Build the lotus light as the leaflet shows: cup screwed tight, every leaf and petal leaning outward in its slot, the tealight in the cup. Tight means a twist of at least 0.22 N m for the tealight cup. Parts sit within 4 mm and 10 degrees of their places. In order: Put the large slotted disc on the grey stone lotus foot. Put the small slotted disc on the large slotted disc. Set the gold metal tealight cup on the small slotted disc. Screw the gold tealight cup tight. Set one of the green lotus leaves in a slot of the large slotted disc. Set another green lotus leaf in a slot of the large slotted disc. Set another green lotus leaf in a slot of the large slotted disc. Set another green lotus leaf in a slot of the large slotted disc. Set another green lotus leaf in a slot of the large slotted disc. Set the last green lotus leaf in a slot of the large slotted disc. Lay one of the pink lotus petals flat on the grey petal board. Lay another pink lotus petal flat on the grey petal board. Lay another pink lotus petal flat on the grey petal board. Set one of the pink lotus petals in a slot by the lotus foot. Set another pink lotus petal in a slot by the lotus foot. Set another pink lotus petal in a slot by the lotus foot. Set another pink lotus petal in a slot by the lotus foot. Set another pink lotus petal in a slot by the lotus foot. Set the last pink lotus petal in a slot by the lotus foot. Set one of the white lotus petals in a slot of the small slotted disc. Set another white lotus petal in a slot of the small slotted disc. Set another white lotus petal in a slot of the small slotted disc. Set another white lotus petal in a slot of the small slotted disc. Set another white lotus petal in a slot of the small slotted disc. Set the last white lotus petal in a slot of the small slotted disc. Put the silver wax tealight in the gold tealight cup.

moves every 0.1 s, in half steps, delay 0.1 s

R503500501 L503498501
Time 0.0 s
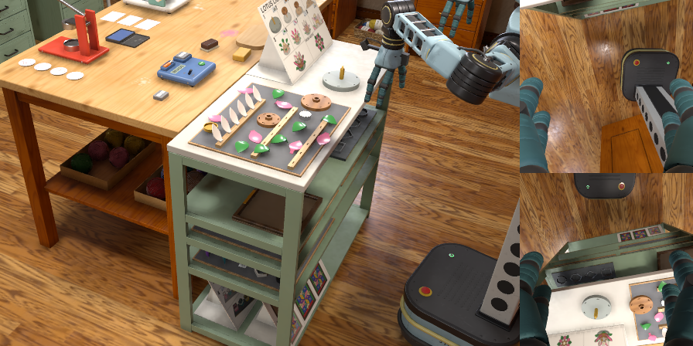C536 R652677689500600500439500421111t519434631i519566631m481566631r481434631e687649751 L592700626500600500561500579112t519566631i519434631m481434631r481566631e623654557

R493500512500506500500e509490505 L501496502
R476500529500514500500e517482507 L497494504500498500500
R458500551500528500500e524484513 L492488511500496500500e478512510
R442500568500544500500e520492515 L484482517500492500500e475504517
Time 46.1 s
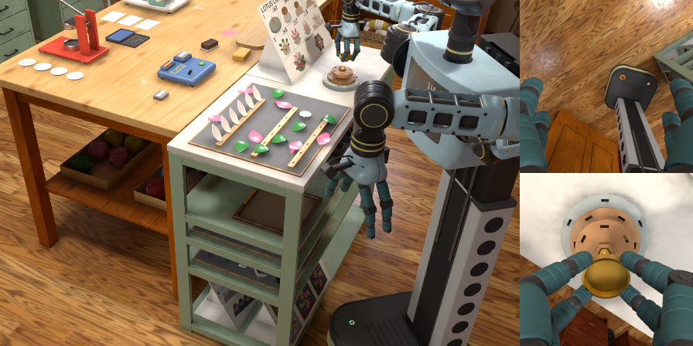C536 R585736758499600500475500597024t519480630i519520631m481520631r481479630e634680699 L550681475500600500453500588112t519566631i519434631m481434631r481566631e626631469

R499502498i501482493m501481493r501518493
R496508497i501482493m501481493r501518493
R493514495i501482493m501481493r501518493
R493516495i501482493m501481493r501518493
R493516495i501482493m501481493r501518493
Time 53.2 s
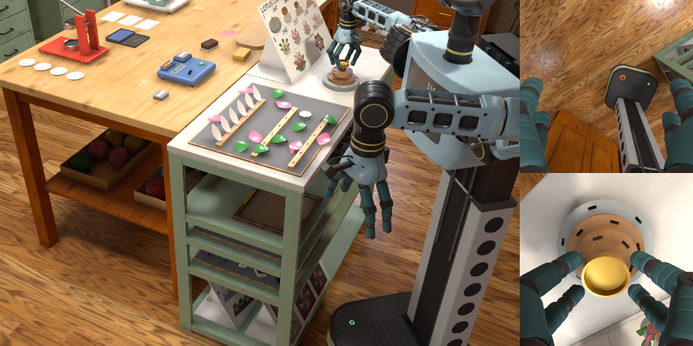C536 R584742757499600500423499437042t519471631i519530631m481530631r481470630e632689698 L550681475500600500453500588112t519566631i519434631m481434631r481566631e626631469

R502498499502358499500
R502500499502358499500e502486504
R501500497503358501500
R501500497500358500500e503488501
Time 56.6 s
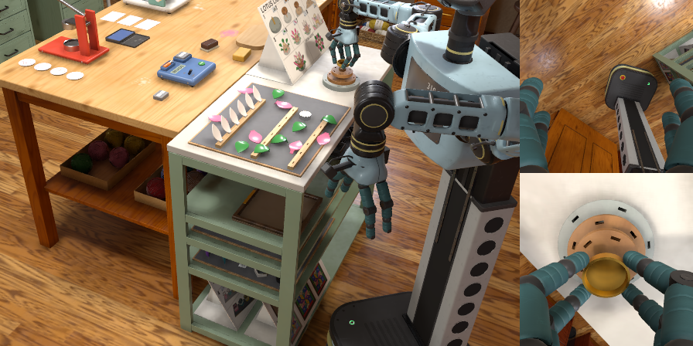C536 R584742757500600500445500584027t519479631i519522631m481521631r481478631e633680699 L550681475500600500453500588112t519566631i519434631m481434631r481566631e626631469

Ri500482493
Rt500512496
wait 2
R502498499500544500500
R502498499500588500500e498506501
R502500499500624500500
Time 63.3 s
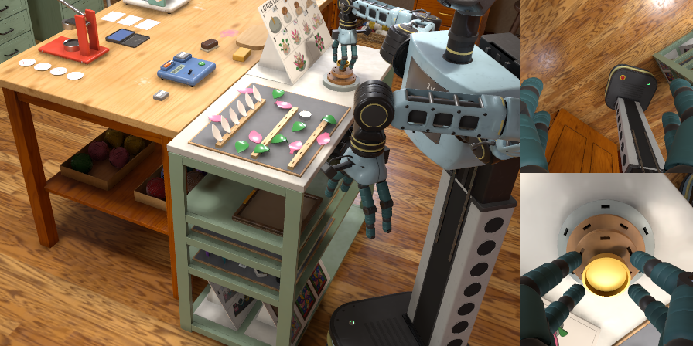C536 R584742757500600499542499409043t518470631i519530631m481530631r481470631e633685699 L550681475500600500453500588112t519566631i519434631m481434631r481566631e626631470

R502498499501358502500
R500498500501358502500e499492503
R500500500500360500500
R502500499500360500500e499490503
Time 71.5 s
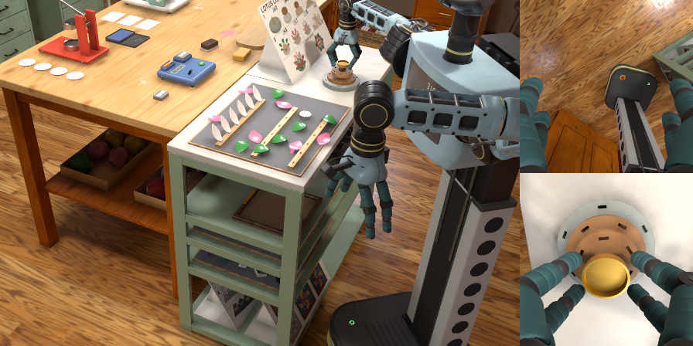C536 R584743757500600500401500517043t518470631i519530631m481529631r481470631e631692698 L550681475500600500453500588112t519566631i519434631m481434631r481566631e626631470

R502498499500358500500
R502498499500358500500e505484502
R502498499500358500500
R501498497500358500500
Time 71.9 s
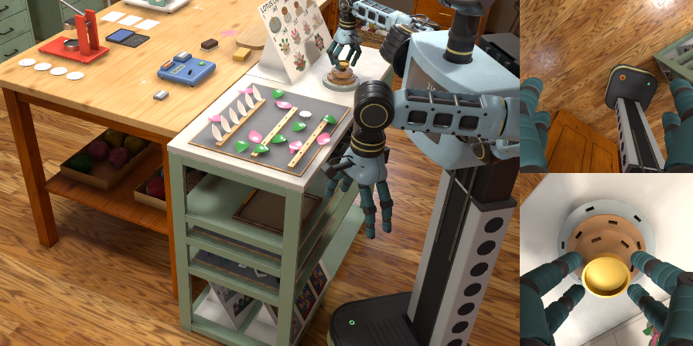C536 R584742757500600500419500442043t518470631i519530631m481529631r481470631e632689698 L550681475500600500453500588112t519566631i519434631m481434631r481566631e626631469

R502498499500360500500e504484503
R500500500500360500500
R502500499500358500500e503490501
R502500499500358500500
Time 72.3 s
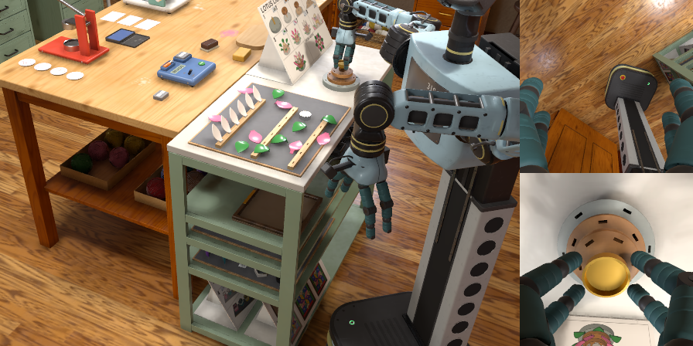C536 R584743757500600500484500401043t518470631i519530631m481529631r481470631e632686699 L550681475500600500453500588112t519566631i519434631m481434631r481566631e626631470

R502498499500358500500e503488501
R502498499500358500500
R501498497500358500500e501490502
R499498498501358502500
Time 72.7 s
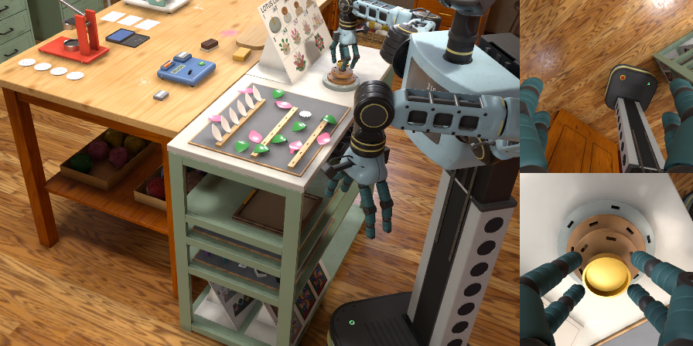C536 R584743757500600500559500419043t518470631i519530631m481529631r481470631e633684699 L550681475500600500453500588112t519566631i519434631m481434631r481566631e626631470

R500498500501360502500e504494498
R502498499501360502500
R502498499500360500500e502494499
R502500499500358500500
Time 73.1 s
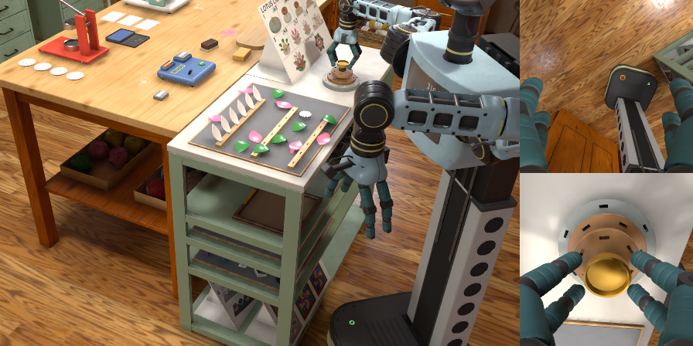C536 R584742757500600500599500484043t518470631i519530631m481529631r481470631e633683699 L550681475500600500453500588112t519566631i519434631m481434631r481566631e626631470

R502500499500358500500
R502500499500358500500e502494499
R502498499500358500500
R502498499501358502500
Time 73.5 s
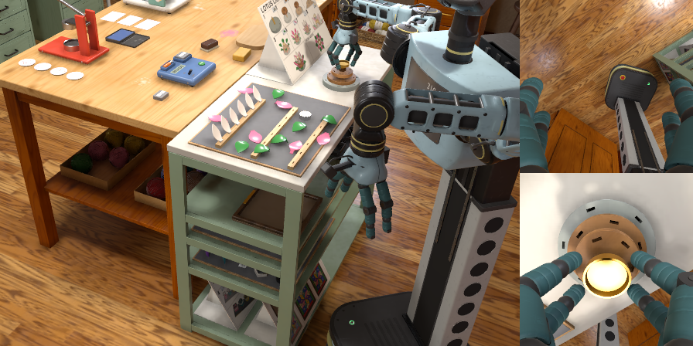C536 R584743757500600500580500559043t518470631i519530631m481529631r481470631e633681699 L550681475500600500453500588112t519566631i519434631m481434631r481566631e626631469

R502498499501358502500e504496498
R502500499500360500500
R502500499500360500500
R502498499500358500500e500496500
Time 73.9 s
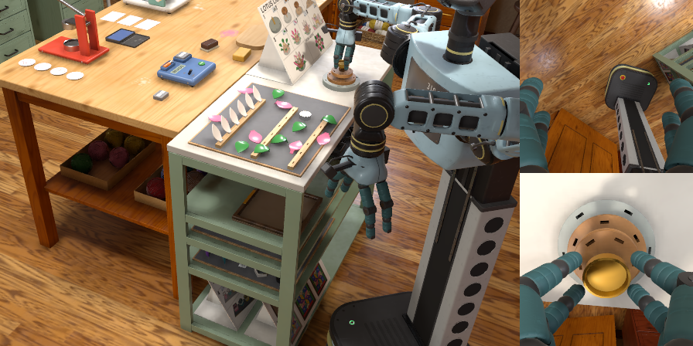C536 R584743757500600500515500599043t518470631i519530631m481529631r481470631e633680699 L550681475500600500453500588112t519566631i519434631m481434631r481566631e626631470

R502498499500358500500
R502498499500382500500
R502500499500424500500
Rt500505500i500495500m500495500r500505500
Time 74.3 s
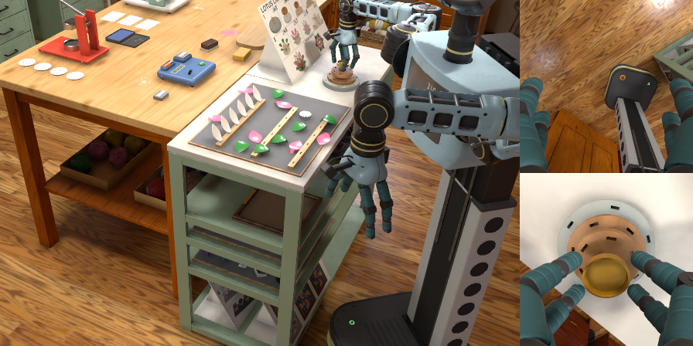C536 R584742757500600500449500586043t518470631i519530631m481529631r481470631e633679699 L550681475500600500453500588112t519566631i519434631m481434631r481566631e626631469

hold
Rt500505500r500505500
Rt500505500i500495500m500495500r500505500
Rt500505500i500495500m500495500r500505500
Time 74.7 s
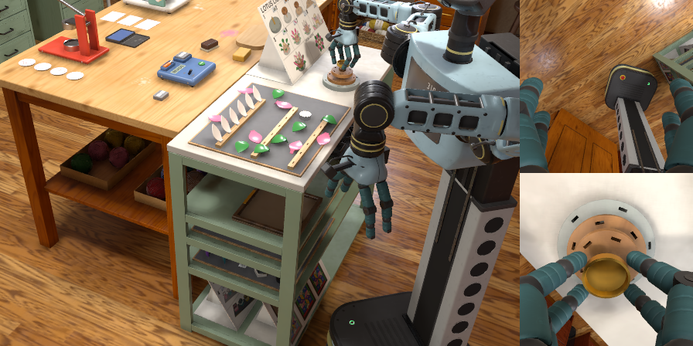C536 R584743757500600500445500583033t518476631i519525631m481524631r481475631e633679699 L550681475500600500453500588112t519566631i519434631m481434631r481566631e626631469

Rt500505500r500505500
Rt500499500i500495500m500501500r500505500
Rt500503499i500496499m500495499r500505499
Rt500509497i500488496m500487496r500512496
Rt500514495i500482493m500480493r500519493
Rt500514495i500481493m500480493r500520492
Rt500512496
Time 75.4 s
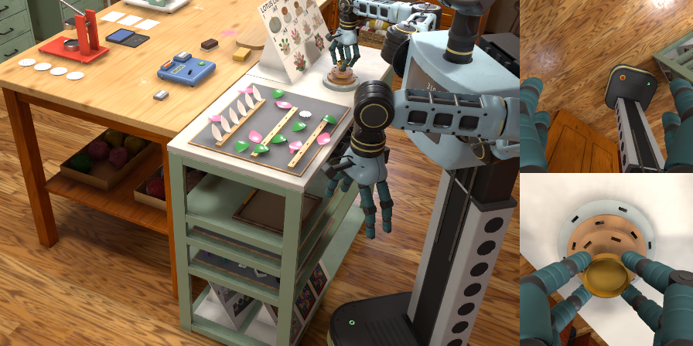C536 R584743757500600500445500584024t519480630i519521630m481520631r481480631e633679699 L550681475500600500453500588112t519566631i519434631m481434631r481566631e626631469

Rr500518493
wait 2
R499498498500544500500e498506501
R499498498500586500500
R499498498500622500500e501510497
R499498498500636500500
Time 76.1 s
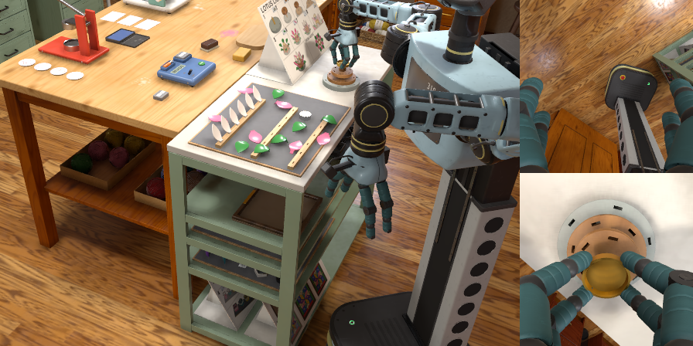C536 R584743757500600500469500595024t519480630i519520630m481520631r481480631e633680699 L550681475500600500453500588112t519566631i519434631m481434631r481566631e626631470

R500498500500640500500e501508497
R500498500500640500500
R500498500500640500500e501508497
R499498498500640500500
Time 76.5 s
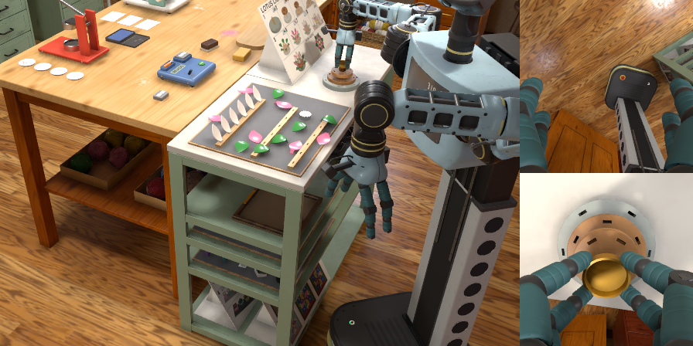C536 R584743757500600500544500590024t519480630i519520630m481521631r481480631e633681699 L550681475500600500453500588112t519566631i519434631m481434631r481566631e626631469

R500498500500642500500e501510497
R500498500500642500500
R500498500500642500500e499512498
R500498500500640500500
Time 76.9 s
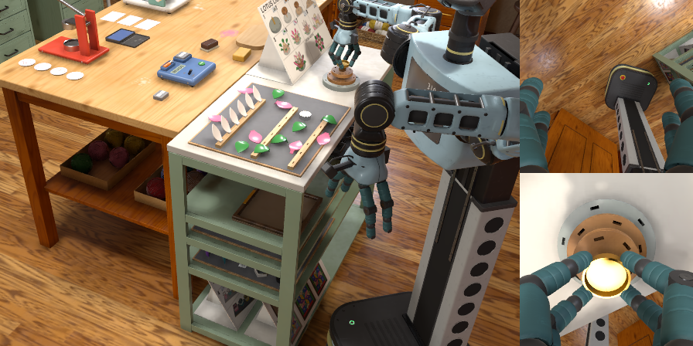C536 R584743757500600499595500532024t519480630i519521630m481521631r481480631e633682699 L550681475500600500453500588112t519566631i519434631m481434631r481566631e626631470

R500498500500640500500e499512498
R502498499500640500500
R501498497500640500500e501512497
R499498498500640500500
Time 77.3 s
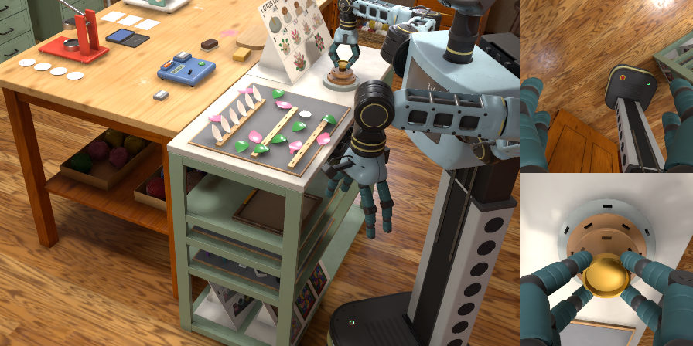C536 R584743757500600500590500456024t519480630i519521630m481521631r481480631e633683699 L550681475500600500453500588112t519566631i519434631m481434631r481566631e626631469

R499498498500642500500e499512498
R500498500500642500500
R500498500500642500500e500516496
R500498500500640500500
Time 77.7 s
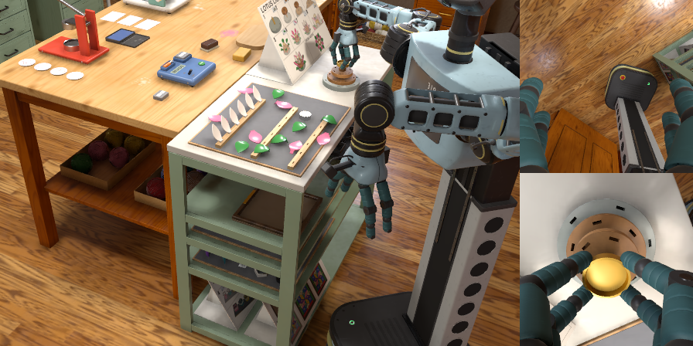C536 R584743757499600500533500405024t519480630i519521630m481521631r481480631e633685699 L550681475500600500453500588112t519566631i519434631m481434631r481566631e626631470

R500498500500640500500e498516496
R502498499500640500500
R501498497500640500500e498518496
R499498498498640501500
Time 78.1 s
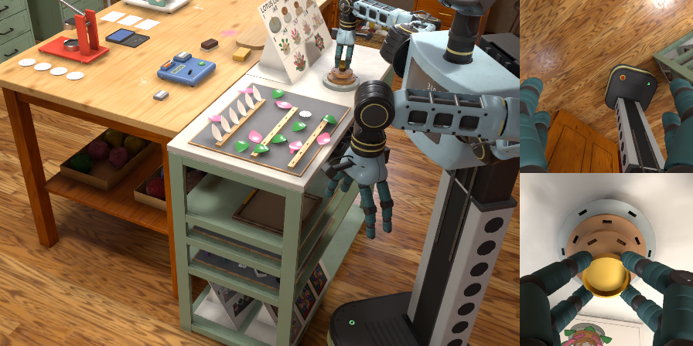C536 R584743757499600500457500410024t519480630i519521630m481521631r481480631e633687698 L550681475500600500453500588112t519566631i519434631m481434631r481566631e626631470

R499498498498642501500
R500498500498642501500e494520496
R500498500500642500500
R502498499500640500500
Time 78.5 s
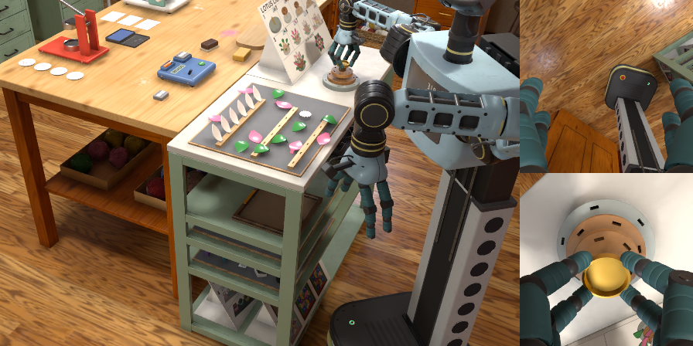C536 R584743757499600500406499467024t519480630i519521630m481520631r481480631e632690698 L550681475500600500453500588112t519566631i519434631m481434631r481566631e626631470

R499498498500640500500t499511497i501482494m501482493r501518493e494520496
R500498500500634500500i501482494m501482493r501518493
R500498500500598500500i501482494m501482493r501518493
Ri501483493m501482493r501518493
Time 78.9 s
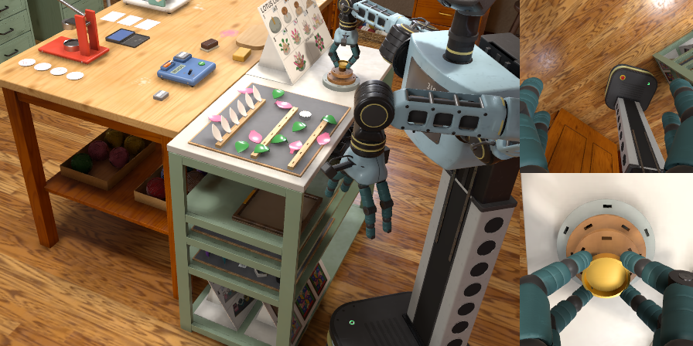C536 R584743757500600500409500542024t519480630i519520630m481520630r481480631e631693697 L550681475500600500453500588112t519566631i519434631m481434631r481566631e626631469

Ri501483493m501482493r501518493
Ri501483493m501482493r501518493
Ri501483494m501482493r501519493
Ri502483494m502482493r502519493
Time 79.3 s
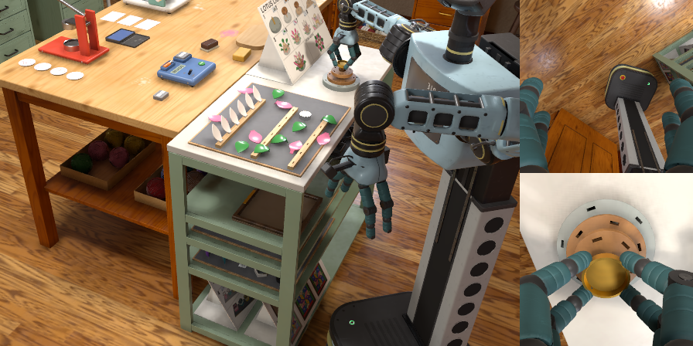C536 R584743757500600500416500555025t519479631i519520630m481521631r481479631e631693697 L550681475500600500453500588112t519566631i519434631m481434631r481566631e626631469

Rt499506498i501491497m501491497r501510497
Rt500500499i500500499m500501500r500499500
Rt500498500i500502500m500502500r500498500
Rt500496500i500504500m500504500r500496500
Rt500493500i500507500m500507500r500493500
Rt500493500i500509500m500508500r500493500
Ri500506501m500506501r500494500
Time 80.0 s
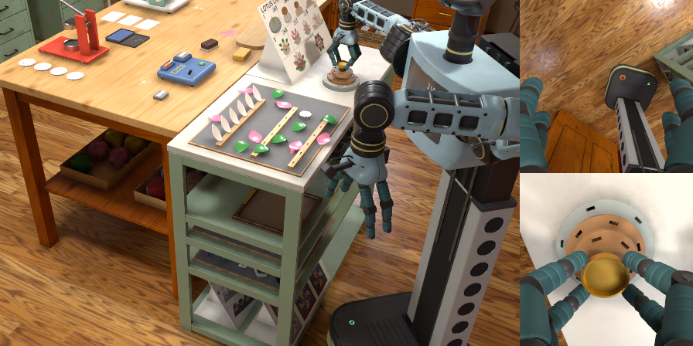C536 R584743758500600500416500555036t519473631i519525630m481526631r481474631e631693697 L550681475500600500453500588112t519566631i519434631m481434631r481566631e626631469

Rt500498500m500503500r500498500
hold
hold
R501498497500478500500i500499500
R501498497500434500500e504494500
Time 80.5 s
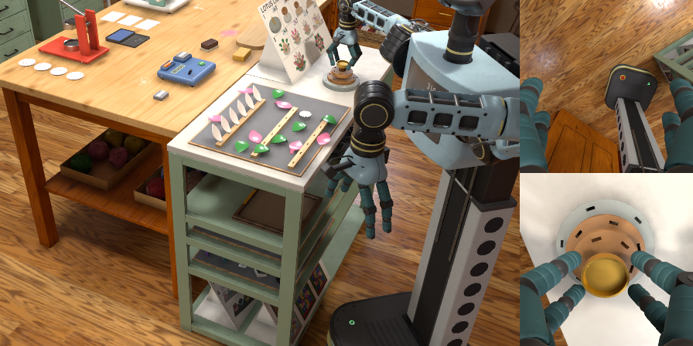C536 R584743757500600500416500555044t519470631i519530631m481530631r481470631e631693697 L550681475500600500453500588112t519566631i519434631m481434631r481566631e626631469

R501498497500394500500
R502498499500368500500e505486502
R502498499500360500500
R502498499500356500500
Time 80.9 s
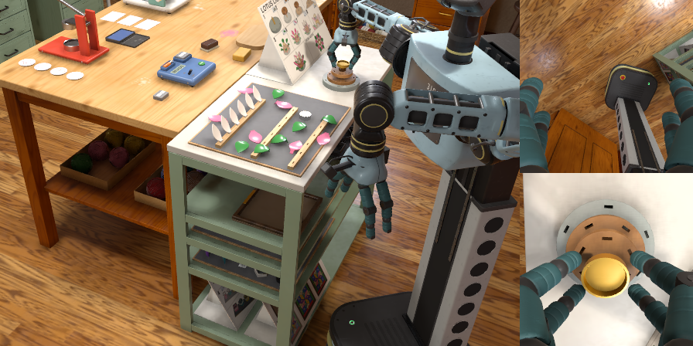C536 R584743757500600500400500502043t519470631i519530631m481530631r481470631e632691698 L550681475500600500453500588112t519566631i519434631m481434631r481566631e626631470

R502500499500356500500e504484503
R501500497500356500500
R502500499500356500500
R502498499500356500500e503486501
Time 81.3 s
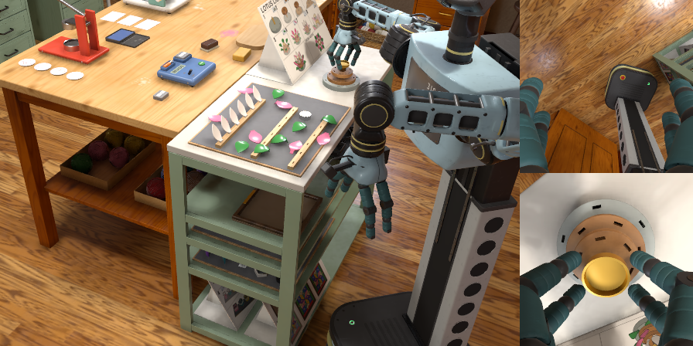C536 R584743757500600500429500430043t519470631i519530631m481530631r481470631e632688698 L550681475500600500453500588112t519566631i519434631m481434631r481566631e626631470

R502498499500356500500
R502498499501356502500e503490501
R502498499501356502500
R502498499501356502500e503490501
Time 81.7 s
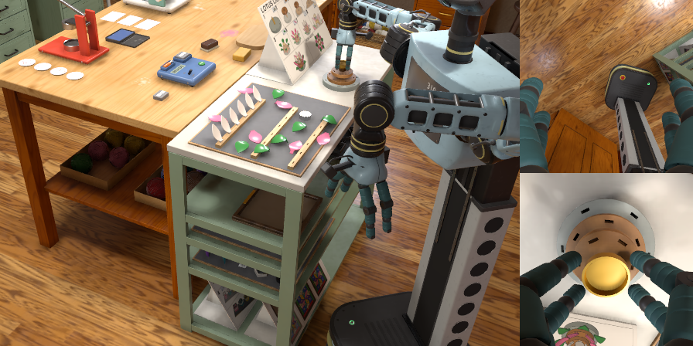C536 R584743757499600500502500400043t519470631i519530631m481530631r481470631e633685699 L550681475500600500453500588112t519566631i519434631m481434631r481566631e626631469

R501498497502356499500
R501500497502356499500e501492502
R502500499503356501500
R502498499501356502500e501492502
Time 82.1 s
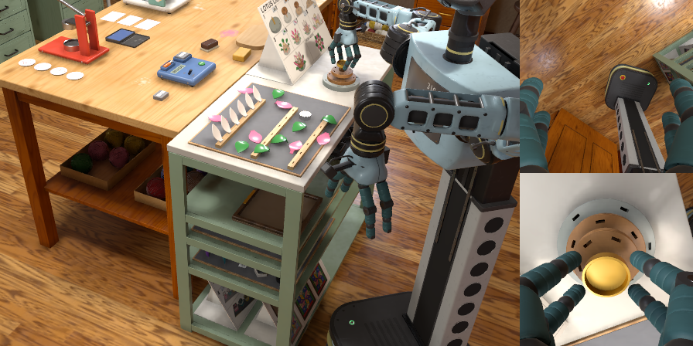C536 R584743757500600500573500432043t519470631i519530631m481530631r481470631e633684699 L550681475500600500453500588112t519566631i519434631m481434631r481566631e626631469

R502498499501356502500
R502498499500356500500e502492499
R502500499502356499500
R502500499500356500500e500496500
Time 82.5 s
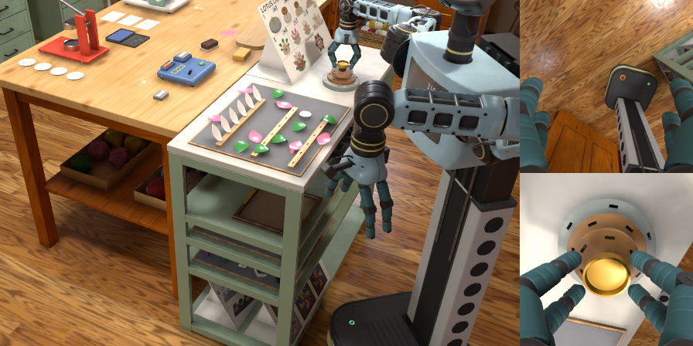C536 R584743757499600500600501505043t519470631i519529631m481530631r481470631e633682699 L550681475500600500453500588112t519566631i519434631m481434631r481566631e626631470

R502498499501356502500
R502498499501356502500
R502498499501356502500e502496499
R502500499500356500500
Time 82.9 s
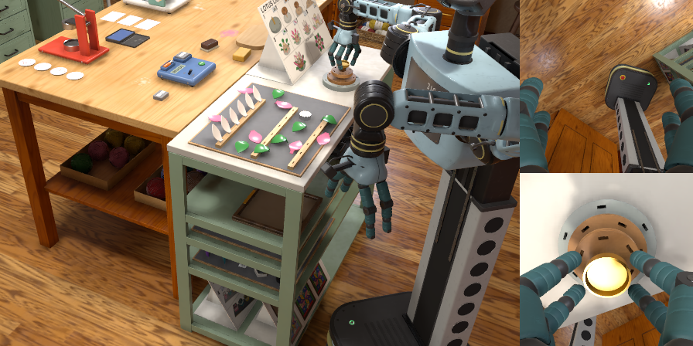C536 R584743757499600500566501575043t519470631i519529631m481530631r481470631e633680699 L550681475500600500453500588112t519566631i519434631m481434631r481566631e626631470

R499500498500380500500
R500500500500422500500
R502498499t499504500i500495500m500495500r500505500
hold
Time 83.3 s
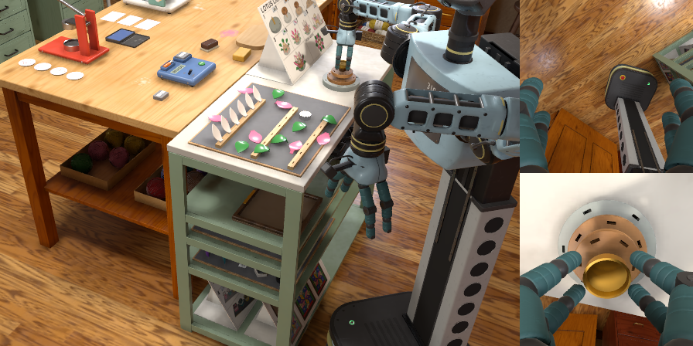C536 R584743757499600500510500600043t519470631i519529631m481530631r481470631e633680699 L550681475500600500453500588112t519566631i519434631m481434631r481566631e626631469

Rt500504500i500495500r500505500
Rt500504500i500495500m500496500r500505500
Rt500504500i500495500m500496500r500505500
Rt500504500i500495500m500496500r500505500
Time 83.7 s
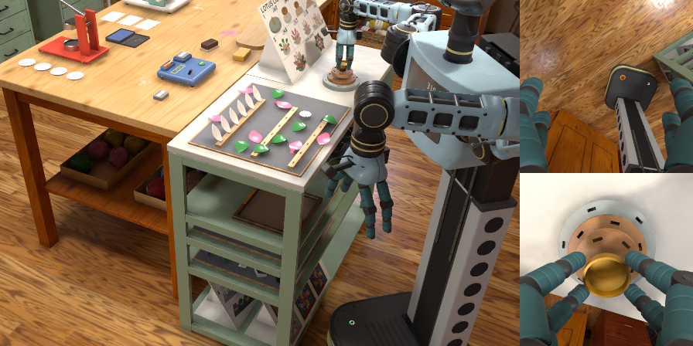C536 R584743757499600499507501600032t519475631i519524631m481525631r481476631e633680699 L550681475500600500453500588112t519566631i519434631m481434631r481566631e626631469

Rt500504500i500500499m500496500r500505500
Rt500499500i500498499m500499500r500501500
Rt500504499i500490497m500492498r500509497
Rt500509497i500482494m500484495r500516494
Rt500511497i500481494m500483494r500517494
hold
Rr500517494
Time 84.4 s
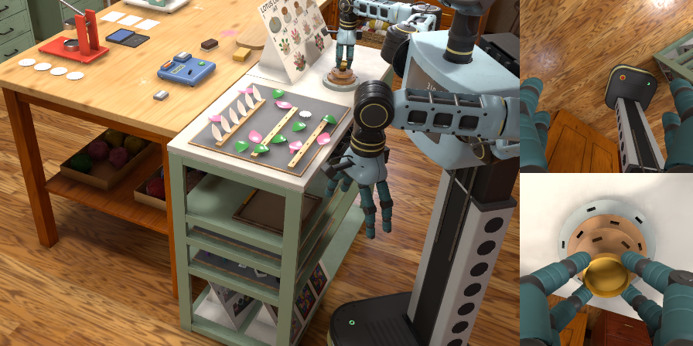C536 R584743757499600499507501600025t519479630i519521631m481521631r481479631e633680699 L550681475500600500453500588112t519566631i519434631m481434631r481566631e626631469

Ri500482494m500484495
Rm500484494r500518493
Rm500483494
Rt500510497i500481493
Rr500519493
R501498497500506500500m500482494
R501498497500542500500e500506500
R501498497500582500500
R501498497500614500500e503512496
R501498497500628500500
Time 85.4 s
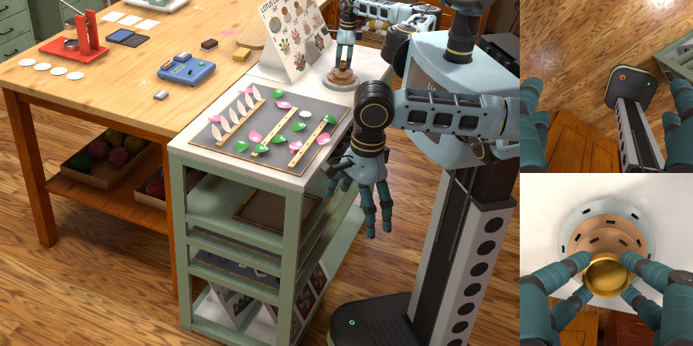C536 R584743757499600500533501594025t519479630i519521631m481521631r481480631e633680699 L550681475500600500453500588112t519566631i519434631m481434631r481566631e626631470

R499498498500632500500
R499498498500634500500e501508497
R501498497500634500500
R501498497500634500500e501512497
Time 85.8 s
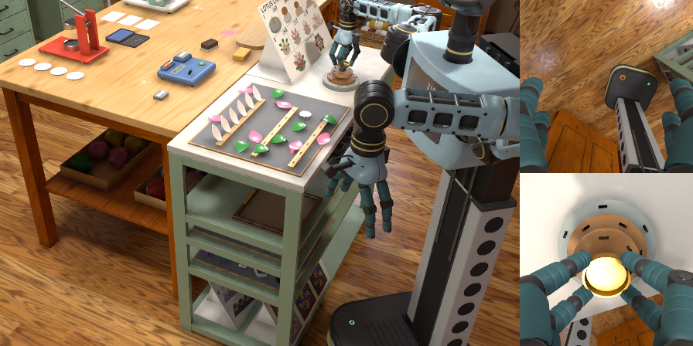C536 R584743757499600500588501548025t519479630i519521631m481521631r481480631e633682699 L550681475500600500453500588112t519566631i519434631m481434631r481566631e626631470

R501498497500634500500
R501498497500634500500e501512497
R501498497500634500500
R499498498500634500500
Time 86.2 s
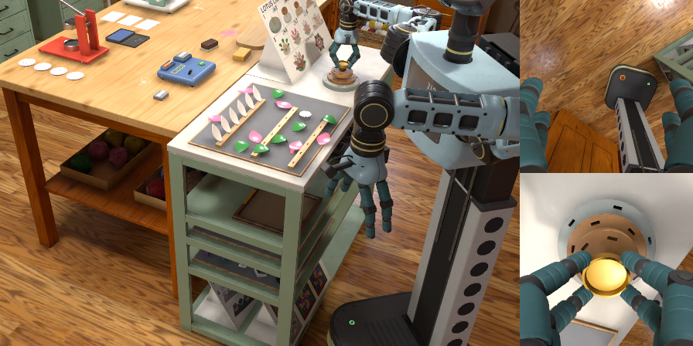C536 R584743757499600500597501476025t519479630i519520631m481521631r481480631e633683699 L550681475500600500453500588112t519566631i519434631m481434631r481566631e626631469

R499498498501634502500e499512498
R499498498501634502500
R501498497501636502500e499516498
R502498499498628501500
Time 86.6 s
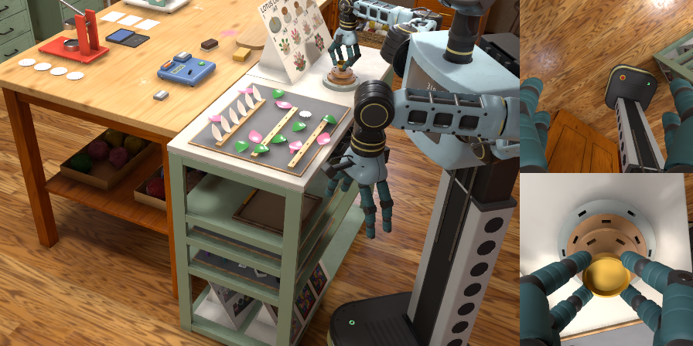C536 R584743757499600501555501417025t519479630i519520631m481521631r481480631e633685698 L550681475500600500453500588112t519566631i519434631m481434631r481566631e626631469

R502498499498594501500
hold
hold
R501498497500506500500
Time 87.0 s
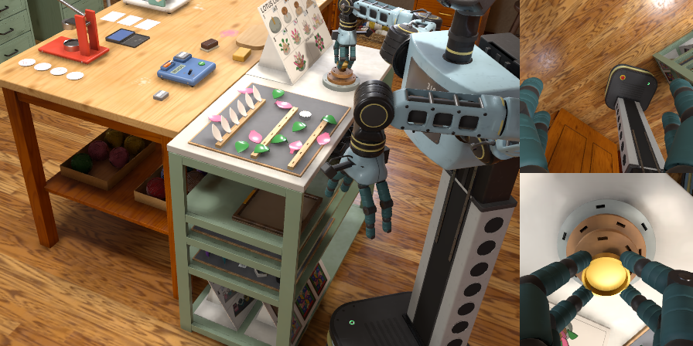C536 R584743757499600501509501400024t519479630i519520631m481521631r481480631e633685698 L550681475500600500453500588112t519566631i519434631m481434631r481566631e626631469

hold
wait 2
R502502499t499510496i501482493m501483493r501519493
R502504499500508500500i501482494m501483493r501519493
R502504499500546500500i501482494m501482493r501519493e497510499
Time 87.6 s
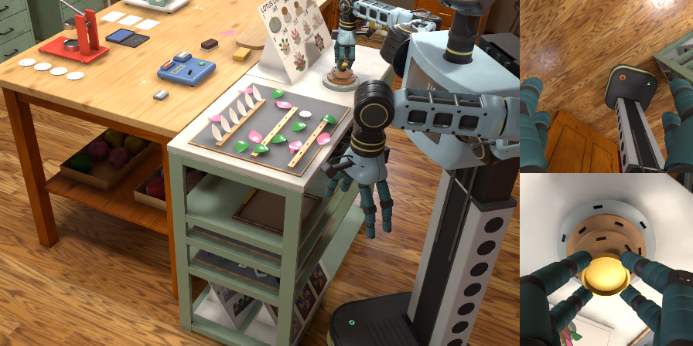C536 R584743757500600500508501400024t519479630i519520631m481521631r481480631e633685698 L550681475500600500453500588112t519566631i519434631m481434631r481566631e626631470

R500504500500582500500t499510497i501482494m501483493r501519493
R500504500500578500500i501483494m501483494r501519493
R500504500500550500500i501483494m501483494r501519493
R502504499500522500500i501483494m501483494r501519493
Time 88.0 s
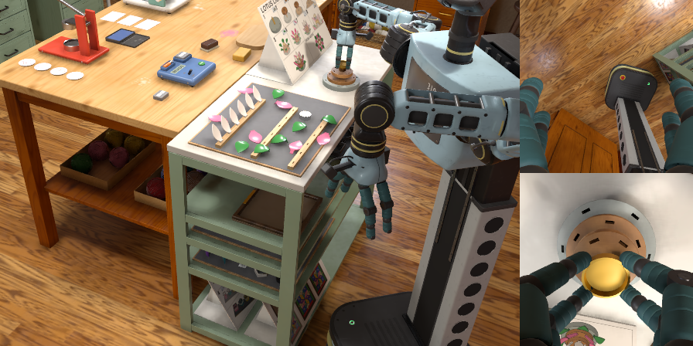C536 R584743757500600501473501404024t519479630i519520631m481520630r481480631e633686698 L550681475500600500453500588112t519566631i519434631m481434631r481566631e626631469

Ri501483494m501483494r501519493
Ri501483494m501483494r501519493
Ri501483494m501483494r501519493
R502504499500526500500i501483494m501483494r501519493
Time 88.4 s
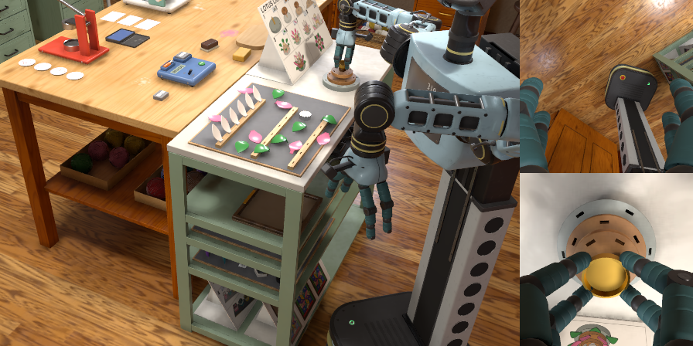C536 R584743757500600501468501405024t519479630i519520631m481520630r481480631e633687698 L550681475500600500453500588112t519566631i519434631m481434631r481566631e626631469

R502504499500568500500i501483494m501483494r501519493e500514496
R500504500500584500500i501483494m501483494r501519493
R500504500500566500500i501483494m501483494r501519493
R502504499500536500500i501483494m501483494r501519493
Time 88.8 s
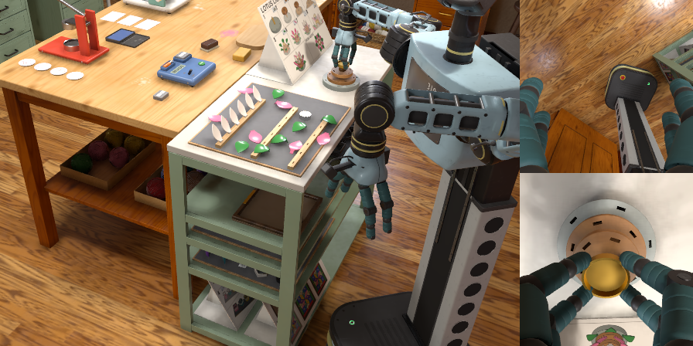C536 R584743757500600501441501419024t519479630i519520630m481520630r481480631e632688698 L550681475500600500453500588112t519566631i519434631m481434631r481566631e626631470

Ri501483494m501483494r501519493
Ri502483494m501483493r501519493
Ri502483494m501483493r501519493
R502504499500508500500i502483495m502483494r501519493
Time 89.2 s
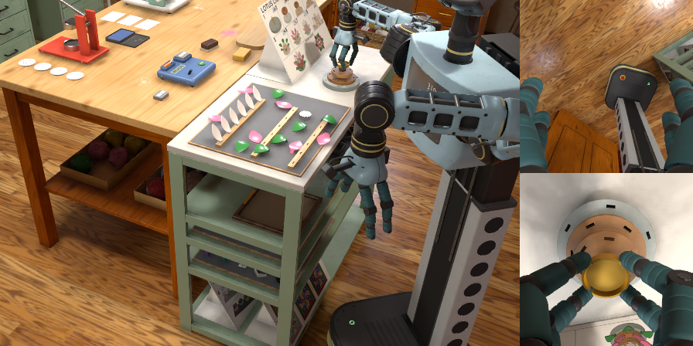C536 R584743757500600501434501425024t519479630i519519630m481520630r481480631e633688698 L550681475500600500453500588112t519566631i519434631m481434631r481566631e626631470

R502504499500536500500i502483494m502483494r502519493
R502504499500562500500i502484494m502483494r502519493e496512500
R502504499500560500500i502484494m502483494r502519493
R502504499500540500500i502484494m502483494r502519493
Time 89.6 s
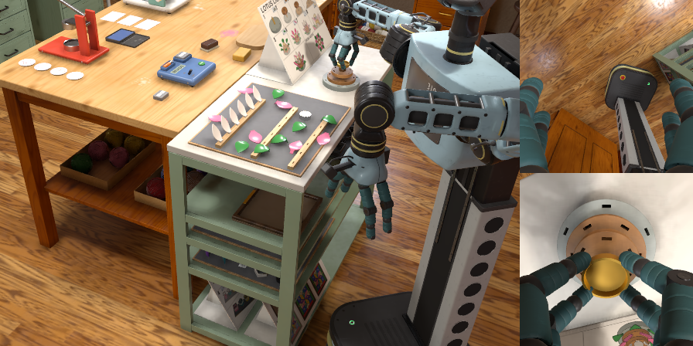C536 R584743757500600501422501438024t519479630i519519630m481520630r481480631e632689698 L550681475500600500453500588112t519566631i519434631m481434631r481566631e626631470

Ri502484495m502483494r502519493
Ri502484495m502483494r502519493
Ri502484495m502483494r502519493
Ri502484495m502483494r502519493
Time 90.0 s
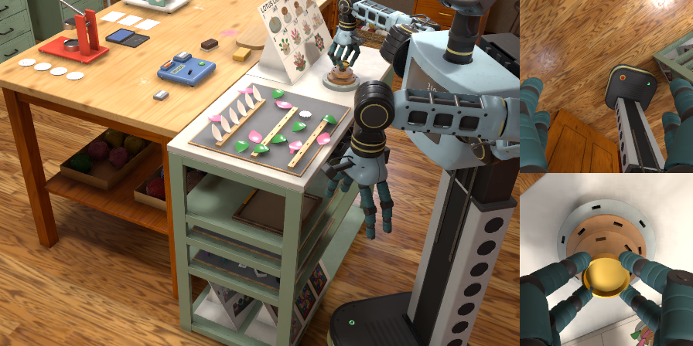C536 R584743757500600501415501447024t519478630i519519631m481521630r481479631e632689698 L550681475500600500453500588112t519566631i519434631m481434631r481566631e626631470

Rt500505499i501492498m501491498r501510497
Rt500501500i500500499m500501500r500501500
Rt500498500i500502500m500502500r500498500
Rt500496500i500504500m500504500r500496500
Rt500493500i500509500m500506500r500492500
Rt500492500i500510500m500507500r500492500
Rt500496501r500493500
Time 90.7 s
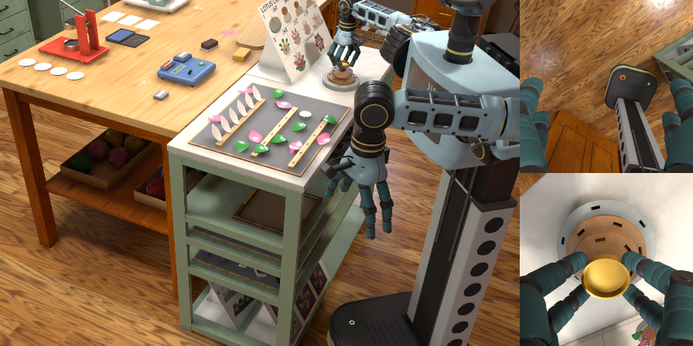C536 R584744757500600501415501448035t519473630i519525631m481526631r481474631e632690698 L550681475500600500453500588112t519566631i519434631m481434631r481566631e626631470

Ri500503500r500497500
hold
Rr500501500
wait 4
R499470498
